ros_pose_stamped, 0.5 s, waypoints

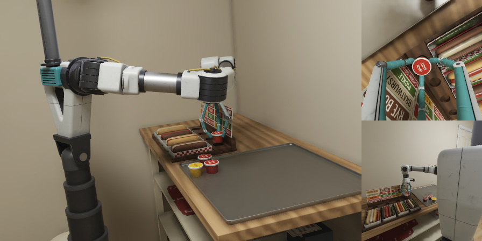R 526 -287 72, 1 -2 -100, -1 100 -2, 47, tips 0 -30 199, 25 14 199, -26 15 199. Base. Camera -625 -1296 504, 67 71 -23, 71 -70 -10
pose: {position: {x: 0.5264, y: -0.2866, z: 0.0716}, orientation: {x: -0.007, y: 1.000, z: -0.011, w: 0.007}}
gripper: {position: 0.0465}
thumb: {thumb_x: 0.0000, thumb_y: -0.0301, thumb_z: 0.1988}
index: {index_x: 0.0253, index_y: 0.0144, index_z: 0.1990}
middle: {middle_x: -0.0258, middle_y: 0.0149, middle_z: 0.1989}
base: {forward: 0.0000, left: 0.0000, turn_left: 0.000}

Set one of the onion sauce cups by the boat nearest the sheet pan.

pose: {position: {x: 0.5262, y: -0.2864, z: 0.0674}, orientation: {x: -0.007, y: 1.000, z: -0.012, w: 0.009}}
gripper: {position: 0.0319}
thumb: {thumb_x: 0.0000, thumb_y: -0.0247, thumb_z: 0.1980}
index: {index_x: 0.0190, index_y: 0.0104, index_z: 0.1977}
middle: {middle_x: -0.0180, middle_y: 0.0103, middle_z: 0.1971}
base: {forward: -0.0001, left: 0.0000, turn_left: 0.000}
